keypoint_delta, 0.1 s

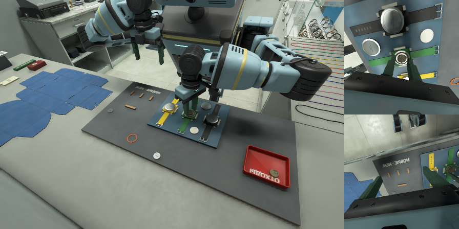R -115 313 647, 0 100 0, 89 0 -45, 110. L 48 437 453, 0 100 0, -78 0 -63, 31. Base. Camera 493, -4 71 70, 100 5 0

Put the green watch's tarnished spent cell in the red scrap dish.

R500500500 L500508500500500500500500500 B500500500
